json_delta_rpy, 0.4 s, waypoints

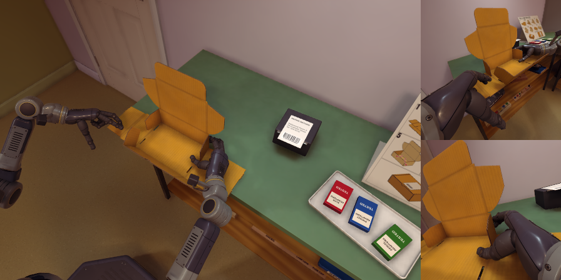R 615 -107 840, 27 85 -45, 93 -11 36, 68, tips 24 11 125, 23 95 125, 7 93 125, -10 41 60, -21 41 54. L 466 188 864, 4 -57 -82, -91 33 -26, 96, tips 15 11 123, 24 -104 125, 7 -105 125, -10 -40 66, -21 -39 60. Base. Camera 224 -458 1598, 47 37 -80, 59 -81 -3

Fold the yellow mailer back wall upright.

{"right": {"position": {"x": -1.6, "y": 4.8, "z": -12.6}, "rotation": {"roll": 0.4, "pitch": 0.8, "yaw": 0.7}, "grip": 0.83, "thumb": {"thumb_x": -8.9, "thumb_y": -11.4, "thumb_z": -0.9}, "index": {"index_x": 0.3, "index_y": -2.5, "index_z": 0.4}, "middle": {"middle_x": 0.0, "middle_y": 0.3, "middle_z": 0.0}, "ring": {"ring_x": 0.1, "ring_y": 0.0, "ring_z": 2.9}, "little": {"little_x": 0.0, "little_y": -1.0, "little_z": 2.0}}, "left": {"position": {"x": -36.3, "y": 54.9, "z": -64.9}, "rotation": {"roll": -16.2, "pitch": 2.2, "yaw": 6.5}, "thumb": {"thumb_x": 0.1, "thumb_y": 0.0, "thumb_z": 0.1}, "index": {"index_x": -0.1, "index_y": 0.0, "index_z": 0.3}, "middle": {"middle_x": 0.3, "middle_y": 0.7, "middle_z": -0.3}, "ring": {"ring_x": 0.6, "ring_y": 0.4, "ring_z": 0.1}, "little": {"little_x": 0.4, "little_y": 0.0, "little_z": -0.1}}}
